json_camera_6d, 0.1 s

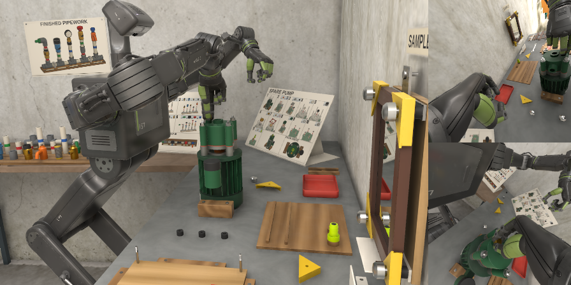R -17 -81 1131, 5 97 24, 5 -24 97, 0, tips 15 39 124, 26 52 125, 6 56 126, -10 40 64, -21 39 58. L 151 -207 1359, -4 100 1, -56 -3 83, 9, tips 18 -30 106, 18 -64 108, 6 -44 74, -10 -40 66, -22 -39 60. Base. Camera 487, -5 -97 -25
{"right": {"position": [-0.017, -0.081, 1.131], "rotation": [-0.997, 0.032, 0.064, 0.055, -0.242, 0.969], "gripper": 0.000, "thumb": [0.015, 0.039, 0.124], "index": [0.026, 0.052, 0.125], "middle": [0.006, 0.056, 0.126], "ring": [-0.010, 0.040, 0.064], "little": [-0.021, 0.039, 0.058]}, "left": {"position": [0.151, -0.207, 1.359], "rotation": [-0.827, -0.028, -0.561, -0.560, -0.034, 0.828], "gripper": 0.009, "thumb": [0.018, -0.030, 0.106], "index": [0.018, -0.064, 0.108], "middle": [0.006, -0.044, 0.074], "ring": [-0.010, -0.040, 0.066], "little": [-0.022, -0.039, 0.060]}, "base": [0.000, 0.000, 0.000]}

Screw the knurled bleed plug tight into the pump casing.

{"right": {"position": [-0.018, -0.081, 1.133], "rotation": [-0.873, -0.083, 0.480, 0.485, -0.244, 0.840], "gripper": 0.000, "thumb": [0.018, 0.066, 0.112], "index": [0.021, 0.039, 0.120], "middle": [0.005, 0.042, 0.119], "ring": [-0.010, 0.040, 0.061], "little": [-0.021, 0.039, 0.056]}, "left": {"position": [0.150, -0.206, 1.358], "rotation": [-0.827, -0.026, -0.561, -0.560, -0.035, 0.828], "gripper": 0.009, "thumb": [0.018, -0.030, 0.107], "index": [0.018, -0.064, 0.108], "middle": [0.006, -0.044, 0.074], "ring": [-0.010, -0.040, 0.066], "little": [-0.021, -0.039, 0.060]}, "base": [0.000, 0.000, -0.001]}
